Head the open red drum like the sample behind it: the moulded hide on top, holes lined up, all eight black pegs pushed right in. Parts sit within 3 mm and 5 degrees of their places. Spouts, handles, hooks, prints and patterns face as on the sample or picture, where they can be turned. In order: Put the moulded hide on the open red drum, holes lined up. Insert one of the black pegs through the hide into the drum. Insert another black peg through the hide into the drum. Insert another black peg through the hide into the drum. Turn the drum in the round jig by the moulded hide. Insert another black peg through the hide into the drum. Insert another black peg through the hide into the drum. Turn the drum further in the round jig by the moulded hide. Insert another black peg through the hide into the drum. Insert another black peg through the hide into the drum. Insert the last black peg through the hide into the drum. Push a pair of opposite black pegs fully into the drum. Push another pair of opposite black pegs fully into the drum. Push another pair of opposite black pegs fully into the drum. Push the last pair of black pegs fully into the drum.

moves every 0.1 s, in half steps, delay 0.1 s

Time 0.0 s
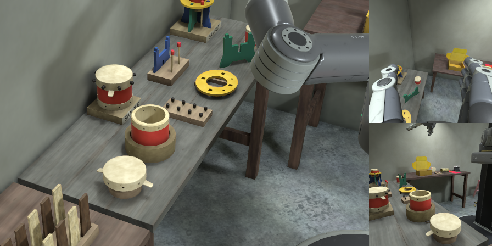C536 R567635652528529591596496471152t500408676i530590678m500590678r470590678e543635492

hold
R496504498499498498500
R488512491498492497500
R473524481496484493500
R458536472492476491500
R444548461487468487500
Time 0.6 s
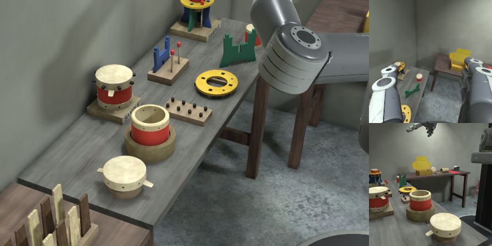C536 R560640648519531593598490483152t500408676i530590678m500590678r470590678e548629485

R434558451485460483500
R427562443484458484500
R428564441482460485500
R428562438482462485500
R430558437482462485500
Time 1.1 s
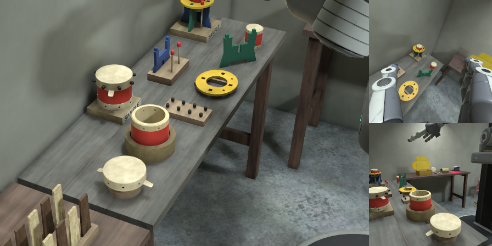C536 R541657631490544589594475522152t500408676i530590678m500590678r470590678e568602476

R431556434481464488500
R432556433479464489500
R435554429481466491500
R436550427481468491500t500501500i500499500m500499500r500499500
R437548426482470492500t500509500i500491500m500491500r500491500
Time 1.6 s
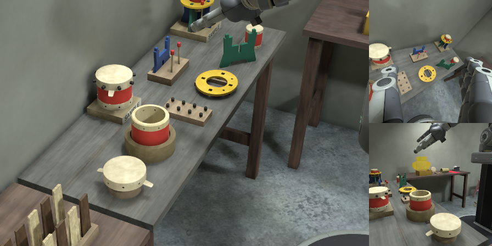C536 R522673611469560574578471556152t500408676i530590678m500590678r470590678e583581485

R438548423480472493500t500512500i500488500m500488500r500488500
R441546421481472495500t500511500i500489500m500489500r500489500
R442544418481474495500t500509499i500491499m500491499r500491499
R443542415482476497500i500496499m500496499r500496499
R446540413481476500500t500500499i500497500m500497500r500497500
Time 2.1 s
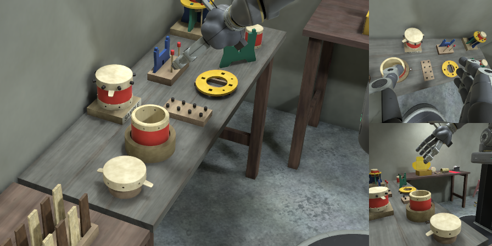C536 R506686587457573554560478577128t500422676i530574678m500574678r470574678e588572496

R450540411481476500500t500500499
R449536409482478501500t500501500
R450536404483480503500t500502501i500498500m500498500r500498500
R454534402484482505500t500507502i500495501m500495501r500495501
R459528411485484506500t500503501i500499500m500499500r500499500
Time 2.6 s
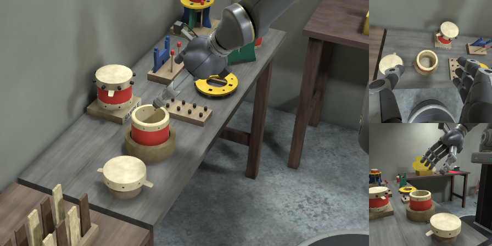C536 R492697560447578533543491590125t500424676i530572678m500572678r470572678e587567510

R465524421487486505500t500501500i500501500m500501500r500501500
R476518440489490504500t500498499
R485512460492494502500
R492506479497496502500t500499499
R497502495498498501500
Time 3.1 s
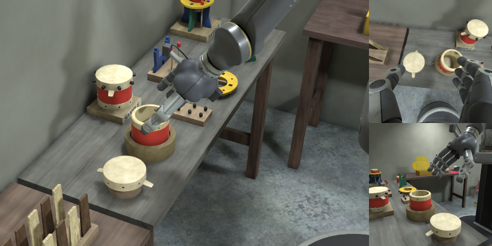C536 R486701545442579522535499594125t500424676i530573678m500573678r470573678e584567517

R501500502
hold
hold
hold
hold
R493506492495500496500
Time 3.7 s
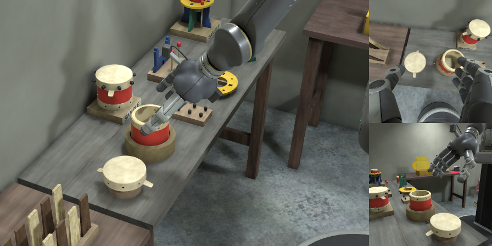C536 R486701545442579522535500594125t500424676i530573678m500573678r470573678e584567518

R486514480490498492500
R474528469486496488500
R460542461483494482500
R446560460485496479500
R439572464491500480500e421572456
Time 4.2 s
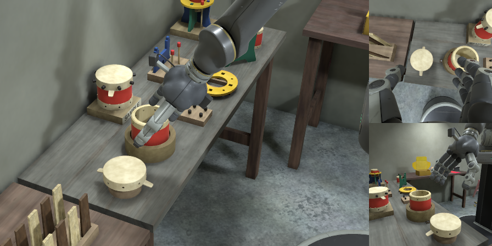C536 R480709537452587511533506594125t500424676i530573678m500573678r470573678e572575513

R441572475498502485500
R449564493507504491500
R463548501507504496500
R478530502506504499500
R490512503
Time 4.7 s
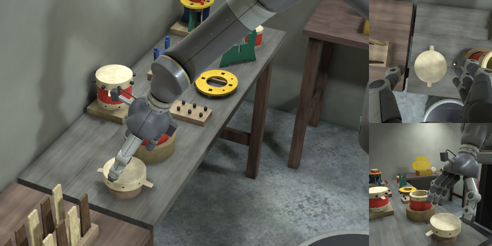C536 R466726533463592514536501593125t500424676i530573678m500573678r470573678e558594500

hold
hold
hold
hold
hold
hold
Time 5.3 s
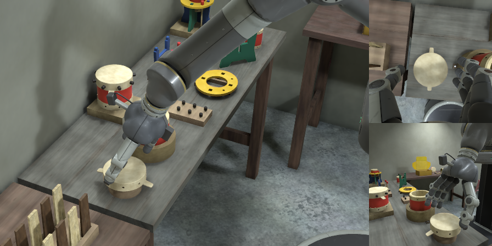C536 R466727533462591515537500593125t500424676i530573678m500573678r470573678e558594500

R500504500
R500508500
R499516503
R499524503
R500526500
R502524499t500505500i500497500m500497500r500497500
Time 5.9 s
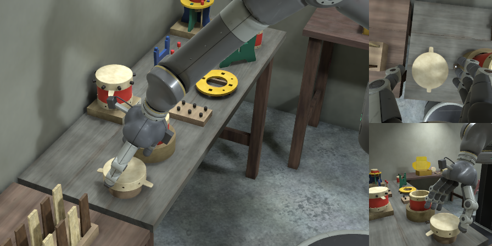C536 R466732534462591515537500593125t500424676i530573678m500573678r470573678e556597501

R501518502t500513500i500489500m500489500r500489500
R499512503
Rt500505501i500501500m500501500r500501500
Ri500501500m500501500r500501500
Rt500496500i500497500m500497500r500497500
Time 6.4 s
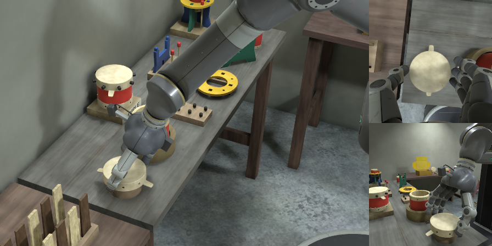C536 R466735534462591515537500593108t500434676i530566679m500566679r470566679e554598501

Rt500500499i500497499m500497499r500497499
Rt500504499i500496499m500496499r500496499
Rt500505500i500497500m500497500r500497500
Rt500504500
Rt500498500i500499500m500499500r500499500
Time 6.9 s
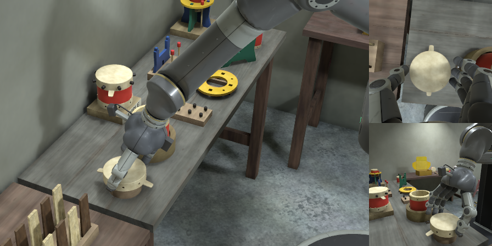C536 R466735534462591515537500593103t500435676i530562678m500562678r470562678e554598502

Rt500501500i500498500m500497500r500498500
Rt500505500i500497500m500496500r500497500
Rt500507500i500496500m500495500r500496500
Ri500496500m500495500r500496500
Ri500497500m500494500r500497500
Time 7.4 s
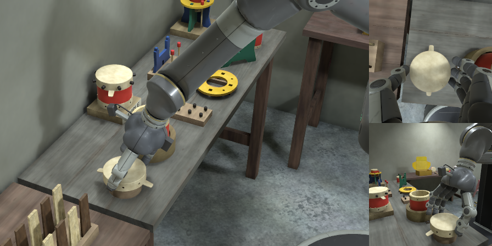C536 R466735534462591515537500593100t500437676i530558678m500561678r470558678e554598502

Rt500503500m500495500
Rt500502500
Rt500501500m500496500r500500501
Ri500501500
Rt500501500m500497500r500501500
R500494500t500501500
R500486500
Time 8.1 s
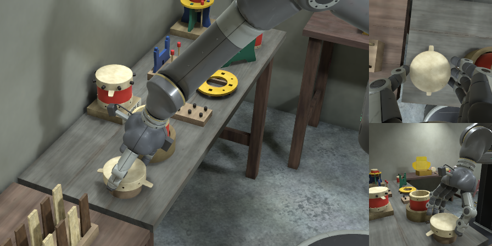C536 R466735534462591515537500593101t500436676i530557678m500560678r470557679e554598501

R502472499
R503458501t500501500
R505446509500504500500
R510440517500508500500i500501500
R522442533500512500500
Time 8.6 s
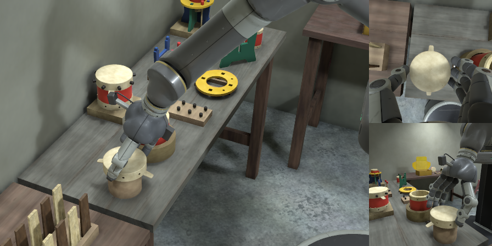C536 R467724535462591516539500592101t500436676i530557678m500560678r470557678e561592499

R531448549500518500500
R540460564502526499500
R543472570502528499500
R539486563500524500500
R533496552499520498500
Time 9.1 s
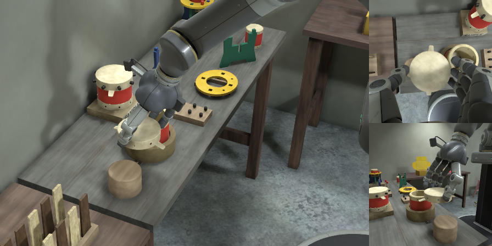C536 R476713551466591523557500582101t500436676i530558678m500560678r470557678e566586499

R521500536502514499500
R512500516502508499500
R504500507
hold
hold
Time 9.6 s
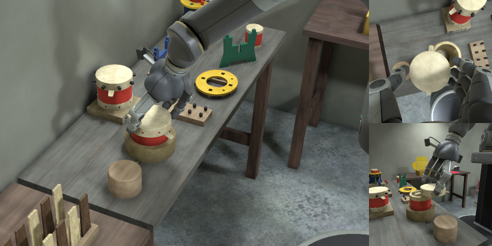C536 R480713557469591526564500577101t500436676i530558678m500560678r470557678e566586499

hold
hold
hold
hold
R501500506
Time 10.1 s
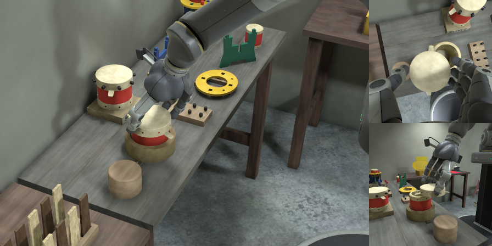C536 R480713557469591526564500577101t500436676i530558678m500560678r470557678e566586499

R500500516
R500500532
R500498547
R500500556
R499504554
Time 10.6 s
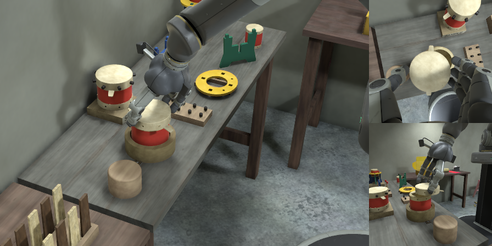C536 R480713567469591526564500577101t500436676i530558678m500560678r470557678e563586506

R500512544
R501516530
R500520516
R500524504
R500526500
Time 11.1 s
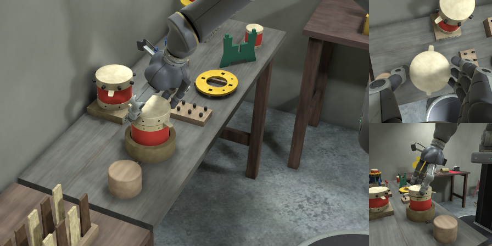C536 R480718574469591526564500577101t500436676i530558678m500560678r470557678e559587513

R500524500
R502518499
R501514497
R501508497
hold
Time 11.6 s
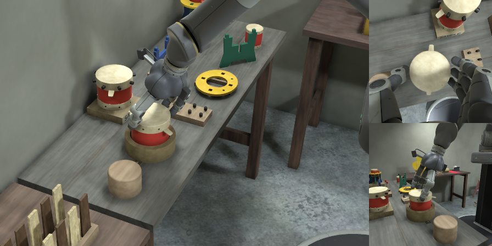C536 R480723574469591526564500577101t500436676i530558678m500560678r470557678e557589514

R502500499
R502500499500498500500
hold
hold
R500500500i500501500r500501500
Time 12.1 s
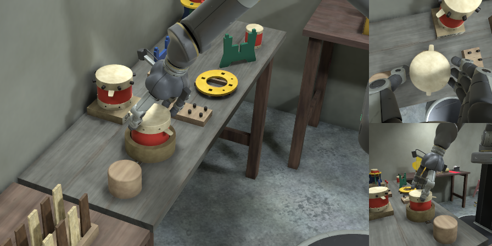C536 R480723574469591526563500577101t500436676i530558678m500560678r470557678e557589514

Rt500496502i500510501m500502502r500510500
Rt500485503i500530498m500510503r500530498
Rt500481502i500547491m500524501r500544493
Rt500476499i500549485m500526499r500553482
Ri500536484r500534485
Rt500492499i500519488m500510498r500520488
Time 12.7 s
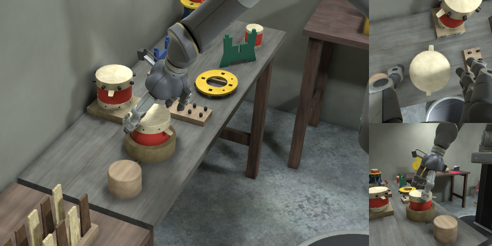C536 R480723574469591526563500577147t500415678i530608669m500585679r470608669e557589514

Rt500497499i500512491r500511492
Rt500497499r500508494
Rt500502499m500496500r500505496
R500494500t500511499m500488500
R500488500m500488500
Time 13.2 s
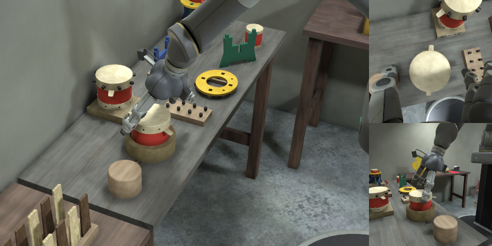C536 R480723574469591526563500577152t500410676i530624657m500588678r470624657e557589514

R500480500t500510499m500489499
R504472502498504501500t500508500m500489500
R516470504495512503500t500507500m500489500
R532474507491522508500t500507500m500488500
R552480513484536512500t500506500m500488500
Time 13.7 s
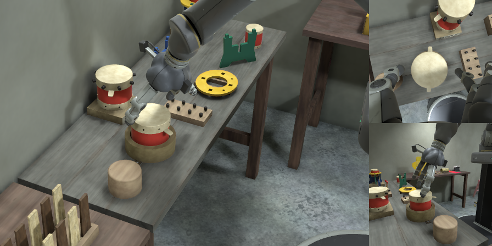C536 R482716574468591525568503573121t500425676i530624657m500569678r470624657e562584514

R565488520478546513500t500507500m500488500
R573496524475548513500t500508500m500488500
R574500526475546513500t500508500m500488500
R568506529476538510500t500509499m500488497
R562512531476530507500t500509500m500488492
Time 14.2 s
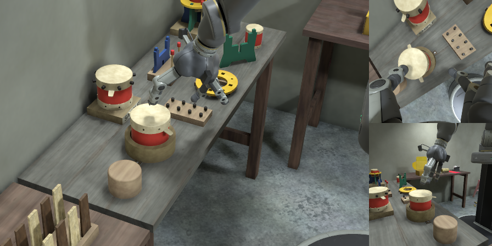C536 R500714581467592519590525536094t500434676i530624657m500551678r470624657e571573528

R554518533479522503500t500510500m500488487
R547522533481516500500t500510500m500488485
R538528533484506493500t500510500m500489489
R529534534487498489500t500509498m500490494
R521538536490492487500t500512490m500490498
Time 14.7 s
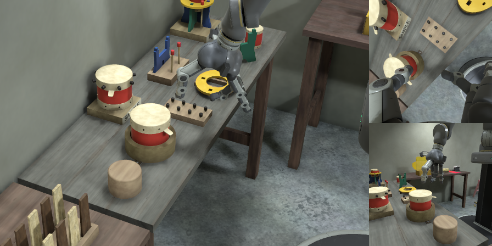C536 R513720590470595507594529517062t500447676i530624657m500532661r470625657e569575541

R513542538493484483500t500512487m500488500
R505550539494476478500t500512484m500495500
R496554537498470473500t500511489m500495500
R493552535503468473500t500509494m500497500
R490544527505470476500t500507498
